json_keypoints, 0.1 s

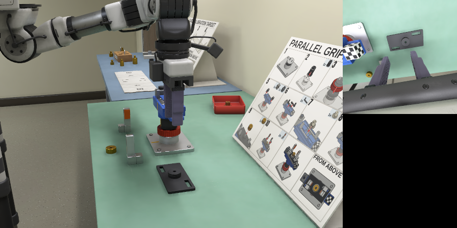R 480 -520 135, 0 1 -100, -16 -99 -1, 44. Base. Camera 178 -1156 367, 40 86 -31, 90 -43 -2
{"arm": {"points": [479.8, -521.2, 255.2, 484.5, -488.3, 135.6, 474.6, -551.1, 134.8]}, "base": [0.0, 0.0, 0.000]}

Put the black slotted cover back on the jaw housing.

{"arm": {"points": [475.7, -533.8, 210.2, 480.7, -501.9, 90.3, 469.2, -564.4, 90.1]}, "base": [0.1, 0.0, 0.000]}
